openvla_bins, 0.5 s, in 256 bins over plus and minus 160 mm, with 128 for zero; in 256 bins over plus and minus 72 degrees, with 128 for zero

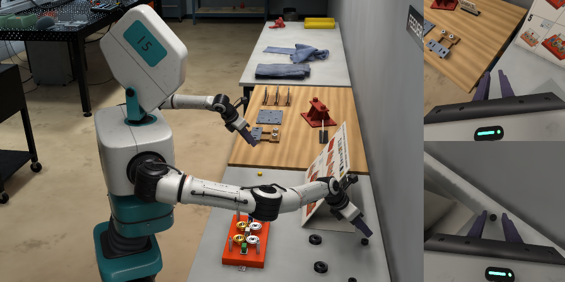R 519 301 1637, 61 61 51, 32 40 -86, 44. L 173 4 2087, 53 61 59, 49 35 -80, 25. Base. Camera 1059, -3 -90 -43

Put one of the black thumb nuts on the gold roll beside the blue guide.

132 143 137 127 128 129 87 128 128 128 128 128 128 49 128 128 128
